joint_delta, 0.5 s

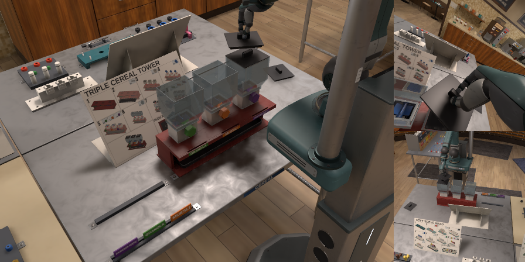R joints 1 -10 135 19 18, 483 18 1207, 0 18 -98, 97 -26 -4, 2, tips 16 35 124, 16 60 125, 7 45 63. Torso joints 763. Base. Camera -433 769 1811, 64 -38 -66, -54 -84 -4

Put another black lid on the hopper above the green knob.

R311528483481521498t502511496i502489496m500500500 B500500500
